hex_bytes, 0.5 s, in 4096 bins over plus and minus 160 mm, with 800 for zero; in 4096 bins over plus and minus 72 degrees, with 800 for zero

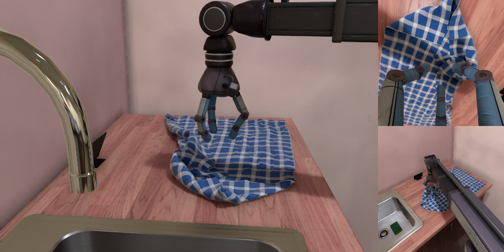R 64 262 783, 0 100 0, -96 0 29, 49, tips 0 -33 146, 28 16 147, -28 16 147. Camera 369, 0 30 95, 100 1 0

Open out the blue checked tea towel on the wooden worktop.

4DEA4F7FD8017FF729BCE8008347FA7C57DA7F483C7E07F4
